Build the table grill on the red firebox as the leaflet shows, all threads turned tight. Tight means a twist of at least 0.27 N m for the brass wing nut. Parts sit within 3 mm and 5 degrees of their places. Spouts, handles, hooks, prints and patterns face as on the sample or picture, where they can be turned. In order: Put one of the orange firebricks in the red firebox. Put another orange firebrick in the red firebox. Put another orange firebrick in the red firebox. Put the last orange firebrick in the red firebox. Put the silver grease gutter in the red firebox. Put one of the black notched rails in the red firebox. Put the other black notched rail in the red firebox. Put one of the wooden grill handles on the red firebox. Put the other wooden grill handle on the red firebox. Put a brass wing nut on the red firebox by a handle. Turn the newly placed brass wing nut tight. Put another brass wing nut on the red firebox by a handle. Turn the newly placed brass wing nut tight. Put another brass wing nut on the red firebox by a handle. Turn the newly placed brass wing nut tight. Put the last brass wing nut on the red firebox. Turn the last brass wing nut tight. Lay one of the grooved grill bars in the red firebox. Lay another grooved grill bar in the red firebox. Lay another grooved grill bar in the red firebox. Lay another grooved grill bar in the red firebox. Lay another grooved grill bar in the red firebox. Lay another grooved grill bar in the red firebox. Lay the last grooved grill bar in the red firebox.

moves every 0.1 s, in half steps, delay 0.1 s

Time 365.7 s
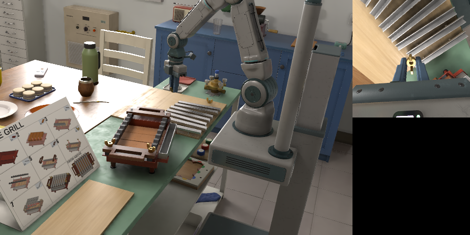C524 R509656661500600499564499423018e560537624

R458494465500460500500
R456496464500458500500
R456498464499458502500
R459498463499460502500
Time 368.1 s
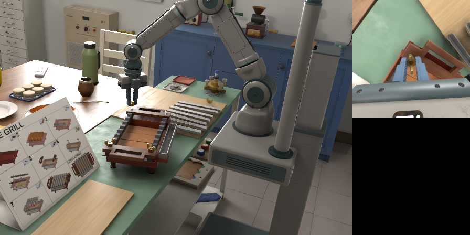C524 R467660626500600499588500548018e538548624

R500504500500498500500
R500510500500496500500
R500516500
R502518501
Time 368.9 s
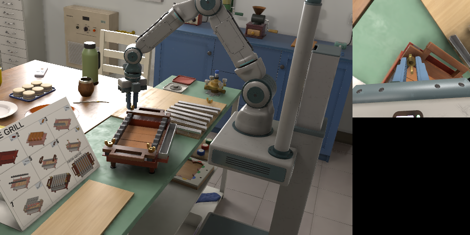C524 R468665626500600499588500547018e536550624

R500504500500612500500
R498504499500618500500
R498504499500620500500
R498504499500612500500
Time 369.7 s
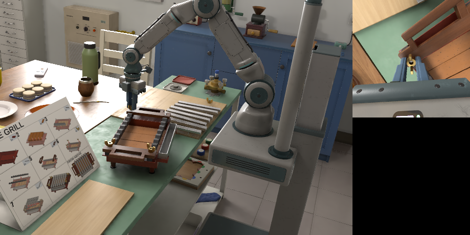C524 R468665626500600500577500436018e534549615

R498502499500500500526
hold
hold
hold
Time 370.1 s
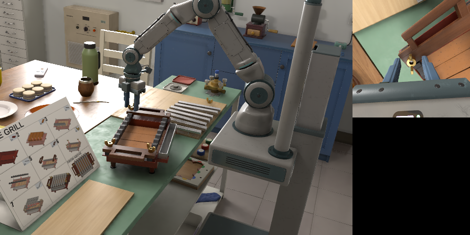C524 R467665626500600500577500436044e534549615

R488494499500506500500
R464482494498514499500
R450478500498520499500
R451488517500522500500
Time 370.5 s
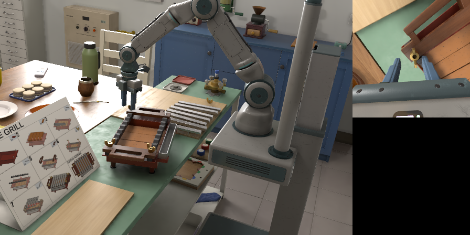C524 R461662626501600499572499430044e531551614

R471498535500522500500
R492500550499520502500
R520500554499520502500
R544500548502522501500
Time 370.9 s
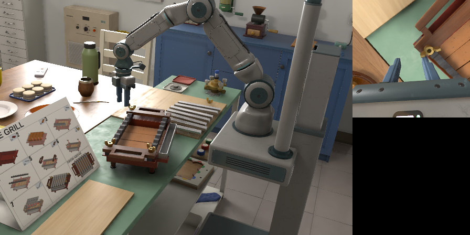C524 R459662634500600499560499420044e530553617

R557500525500522500500
R558500500500522500500
R543500475500522500500
R517500455501520498500
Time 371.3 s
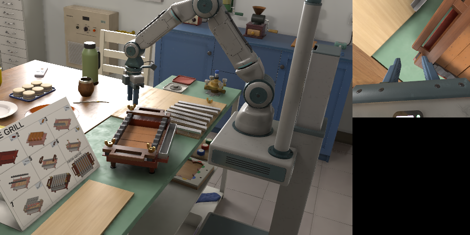C524 R470662635499600499545500411043e536548616

R491500452501520498500
R468500460501520498500e478512469
R454500480500520500500
R447500503498522499500
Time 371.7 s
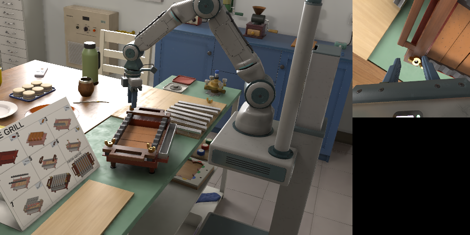C524 R465662628500600500534500406044e532550610

R464502529500522500500
R487502546499522502500
R515500548499522502500
R542500543500522500500
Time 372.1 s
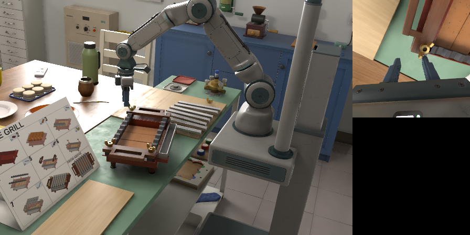C524 R461663635500600499519499402044e530552613

R558500523502522501500
R562500495502520501500
R550500473500520500500
R525500455500520500500
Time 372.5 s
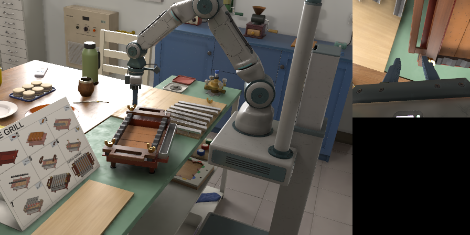C524 R472662636499600500504500400043e536547612

R499500454501522498500
R472500459501520498500
R454500480498520499500
R447502503498522499500
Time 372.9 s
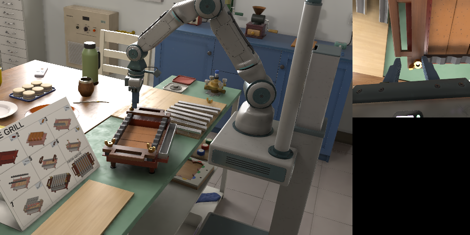C524 R469662629500600500489500401044e534548607

R458500530500522500500
R481500544500522500500
R509500546499522502500
R535500537499522502500
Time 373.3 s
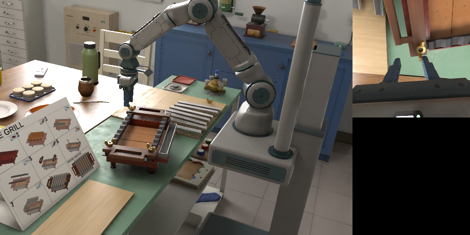C524 R464663635500600499474499404044e530552609

R553500517500522500500
R562500493500520500500
R553500467500520500500
R533500451501520498500
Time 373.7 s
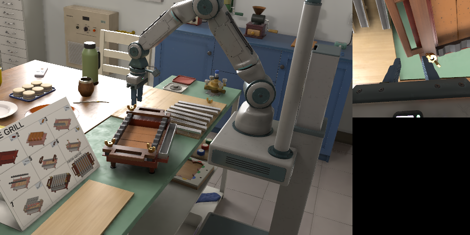C524 R475663635499600499459499409043e536547608

R502500449501522498500
R477502458501522498500
R459502478500520500500
R449500502500520500500
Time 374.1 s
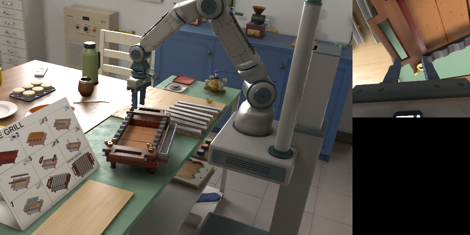C524 R472663628500600500446500416043e535547603

R457500527499522502500
R474500547499522502500e477520508
R492502527500518500500e487510501
R502504480e501500484
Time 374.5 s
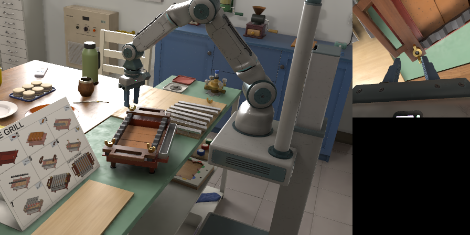C524 R466663633500600500434500425044e530551604

R504508451
R506514464
R505514489
R504510499
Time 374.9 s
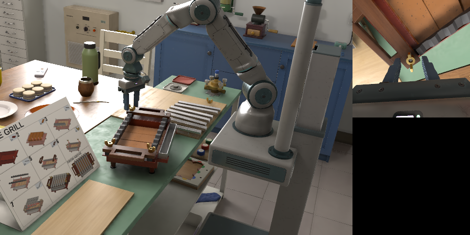C524 R467665627500600500434500425044e531551601

hold
hold
hold
R500500500500500500460
R500500500500500500460
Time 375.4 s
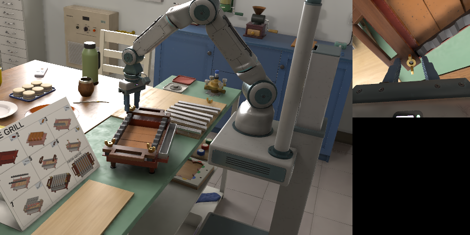C524 R467666627500600500434500425029e530551601

R500500500500500500460
R500500500500500500482
R500500500500506500500
R500500500500542500500
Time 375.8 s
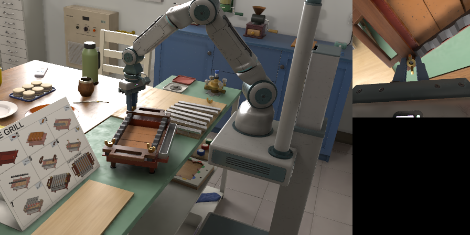C524 R468666627500600500433500426018e530551601

R500500500500582500500
R499500502500606500500
R499500502500610500500
R500500500500610500500
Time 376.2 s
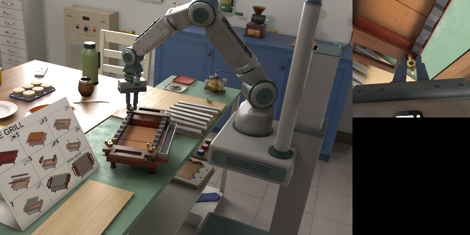C524 R467666627500600500402500481018e529553595

R500500500500610500500
R498500499500610500500e488516455
R498500499502604501500
R498500499502570501500
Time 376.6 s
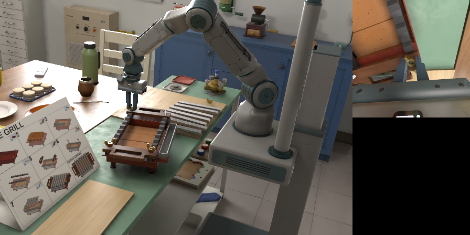C524 R468666627501600500414501552017e527556587

hold
hold
hold
R498500499500506500519
hold
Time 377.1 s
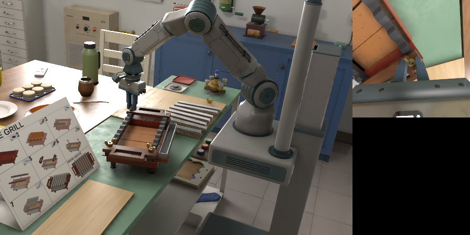C524 R467666627500600500421500561018e526556586

hold
hold
R502488501
R502464501
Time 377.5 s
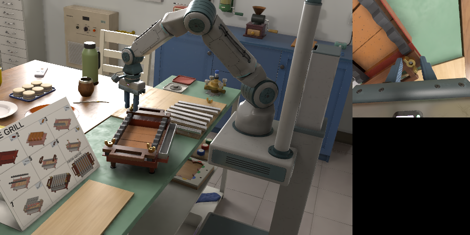C524 R467666627500600500422500563037e527556586

R511442512500496500500
R529434529500486500500
R549446554500478500500
R567466571500470500500
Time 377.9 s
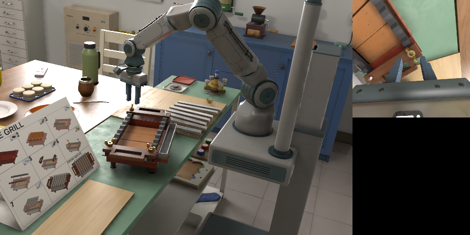C524 R471655630500600500419500558037e534549589

R575482580500464500500
R580492584500462500500
R580496584500462500500
R580498584500464500500
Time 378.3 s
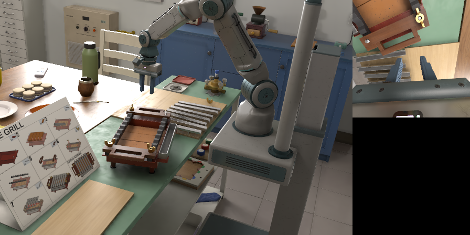C524 R486651646500600500407500537037e542543600

R580500584500464500500
R580504584500464500500
R580506584501462498500
R580508584501462498500
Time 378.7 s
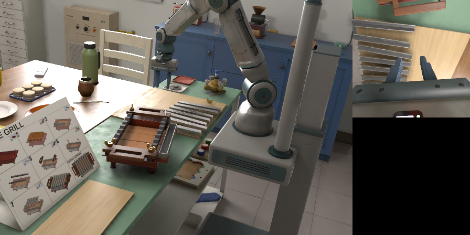C524 R502651663499600500401500512037e548540610

R578510583500462500500
R580512584500464500500
R580514584500464500500
R578516583500462500500
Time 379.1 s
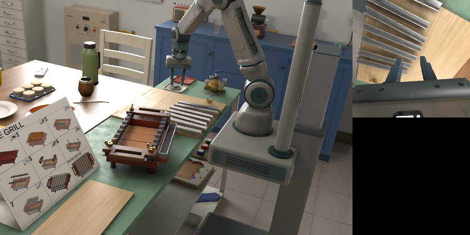C524 R518654680500600499401500486037e551540621

R578520583502462501500
R578522583502464501500e504518559
R579526581500464500500
R577530580501464498500
